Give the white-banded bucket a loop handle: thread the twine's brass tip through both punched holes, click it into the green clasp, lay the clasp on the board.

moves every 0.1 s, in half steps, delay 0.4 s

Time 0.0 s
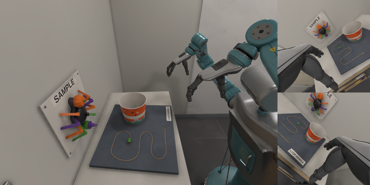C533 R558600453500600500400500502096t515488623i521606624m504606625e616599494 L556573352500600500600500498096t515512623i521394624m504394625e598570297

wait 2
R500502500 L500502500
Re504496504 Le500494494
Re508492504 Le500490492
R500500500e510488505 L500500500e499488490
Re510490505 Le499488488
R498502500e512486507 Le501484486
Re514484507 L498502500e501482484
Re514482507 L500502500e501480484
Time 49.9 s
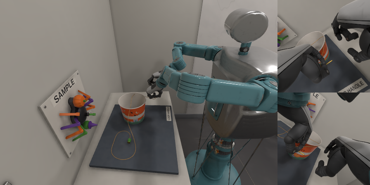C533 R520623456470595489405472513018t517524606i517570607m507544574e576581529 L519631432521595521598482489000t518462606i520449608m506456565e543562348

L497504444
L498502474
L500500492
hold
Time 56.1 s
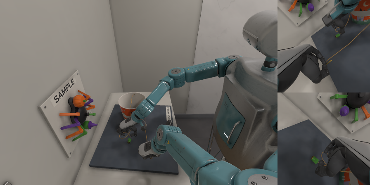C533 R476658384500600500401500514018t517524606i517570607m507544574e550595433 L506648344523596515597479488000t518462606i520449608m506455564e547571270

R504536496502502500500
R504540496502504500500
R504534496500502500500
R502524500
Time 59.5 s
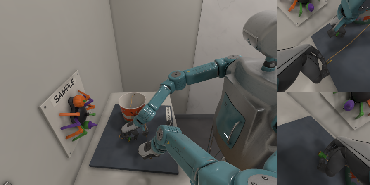C533 R478664384498600499401498517004t518533606i518559607m507545564e551599432 L506648344523596515597479488000t518462606i520449608m506455564e547571270

R563478522490498531500
R555484519492500527500
R537490512493500518500
R518496505496500508500
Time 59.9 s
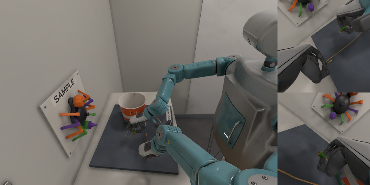C533 R487653387479598494403480516004t518533606i518559607m507545563e553596449 L506648344523596515597479488000t518462606i520449608m506455564e547571270

R506500502
R502500500
hold
hold
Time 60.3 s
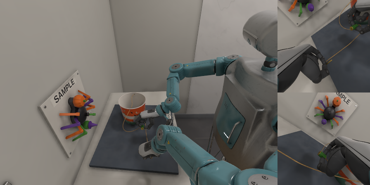C533 R496650390463592488408465518004t518533606i518559608m507545563e558599460 L506648344523596515597479488000t518462606i520449608m506455564e547571270

hold
hold
hold
hold
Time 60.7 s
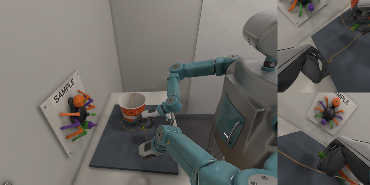C533 R497650390463592488408465518004t518533606i518559608m507545563e558600461 L506648344523596515597479488000t518462606i520449608m506455564e547571270

hold
hold
hold
hold
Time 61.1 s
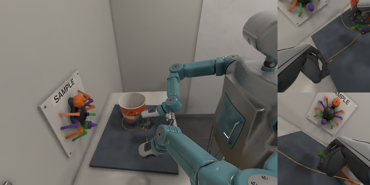C533 R497650390463592488408465518004t518533606i518559608m507545563e558600461 L506648344523596515597479488000t518462606i520449608m506455564e547571270

hold
hold
Lt502496498i500503498
hold
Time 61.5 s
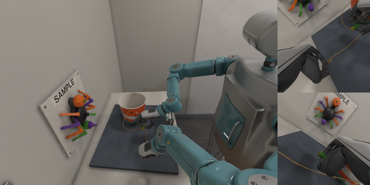C533 R497650390463592488408465518004t518533606i518559608m507545563e558600461 L506648344523596515597479488000t518462606i520449608m506455564e547571270

hold
hold
Rt501517490i504482489
hold
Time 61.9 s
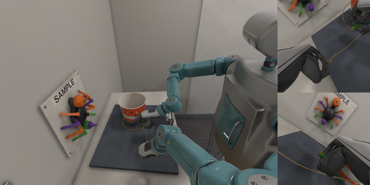C533 R497650390463592488408465518004t518533606i518559608m507545563e558600461 L506648344523596515597479488000t518462606i520449608m506455564e547571270

hold
hold
hold
Rm499496503
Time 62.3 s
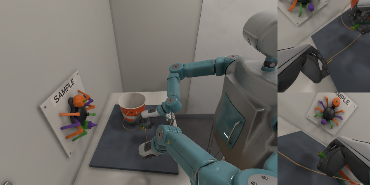C533 R497650390463592488408465518004t518533606i518559608m507545563e558600461 L506648344523596515597479488000t519462606i520449608m506455564e547571270

Rm499499507
Rm499499507
Rm500499507
Rm500498505
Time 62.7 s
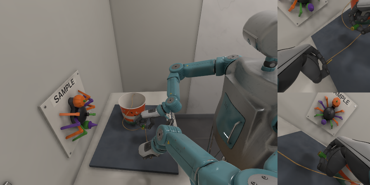C533 R497650390463592488408465518004t518533606i518559608m507545563e558600461 L506648344523596515597479488000t519462606i520449608m506455564e547571270

Rm500498505
Rm500498505
Rm500498505
hold
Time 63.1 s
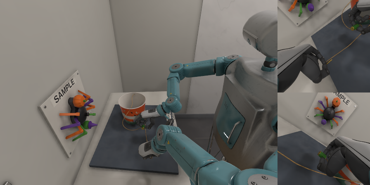C533 R497650390463592488408465518002t518533606i518559608m506542571e558600461 L506648344523596515597479488000t519462606i520449608m506455564e547571270

hold
Rm500497504
hold
Rm500498504
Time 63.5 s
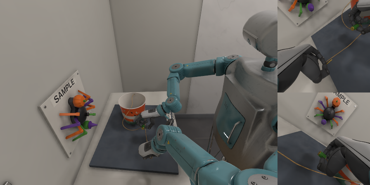C533 R497650390463592488408465518000t518533606i518559608m506538578e558600461 L506648344523596515597479488000t519462606i520449608m506455564e547571270

Rm500498505
Rm500499505
Rm500499505
hold
Rm499500506
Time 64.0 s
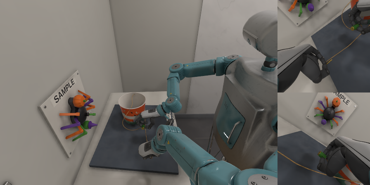C533 R497650390463592488408465518000t518533606i518559608m506535582e558600461 L506648344523596515597479488000t519462606i520449608m506455564e547571270

Rm499500506
Rm499501507
Rm499502508
Rm500504509
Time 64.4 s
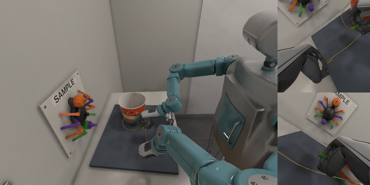C533 R497650390463592488408465518000t518533606i518559608m506533587e558600461 L506648344523596515597479488000t519462606i520449608m506455564e547571270

Rm500505508
hold
hold
Rm501500494
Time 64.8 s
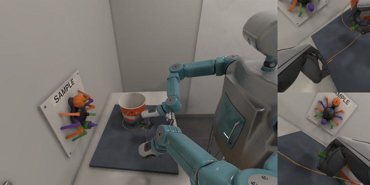C533 R497650390463592488408465518000t518533607i518559608m505532592e558600461 L506648344523596515597479488000t519462606i520449608m506455564e547571270

Rm501498493
Rm502497492
Rm501498492
Rm500499495
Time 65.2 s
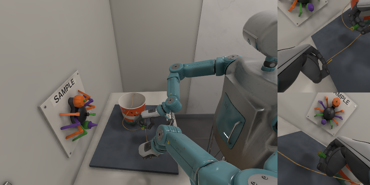C533 R497650390463592488408465518000t518533606i518559608m505535596e558600461 L506648344523596515597479488000t519462606i520449608m506455564e547571270

Rm499500501 L493498512496500500500
L486496529492500500500
L475494552488500501500
L466490568484500501500
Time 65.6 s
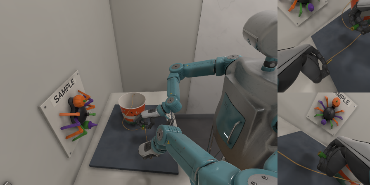C533 R497650390463592488408465518000t518533606i518559608m507532585e558600461 L506648344523596515597479488000t519462606i520449608m506455564e547571270

Rm499503507 L463490578482500501500e462486604
Rm499505510 L465490578484500501500e470486606
Rm499507511 L472492572488500501500
Rm500508512 L484496561492500502500
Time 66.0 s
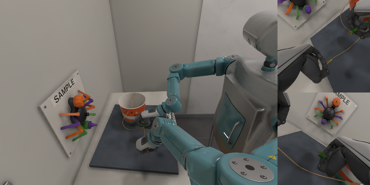C533 R497650390463592488408465518000t518533606i518559608m506532587e558600461 L503647351522597509597478489000t519462606i520449608m506455564e543570277

Rm500508510 L495502542
Rm501504503 L500504526498500500500
hold
L500500504
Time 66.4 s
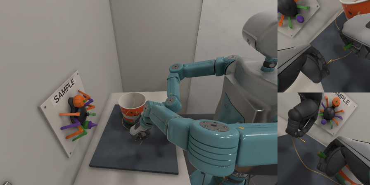C533 R497650390463592488408465518000t518533606i518559608m505534594e558600461 L496645366523597499597477492000t519462606i520449608m506455564e537568299

L500500500
hold
hold
hold
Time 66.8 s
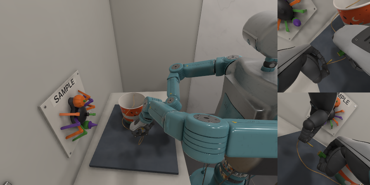C533 R497650390463592488408465518000t518533606i518559608m506538597e558600461 L496645371522597497597477492000t519462606i520449608m506455564e536569306

hold
hold
hold
hold
hold
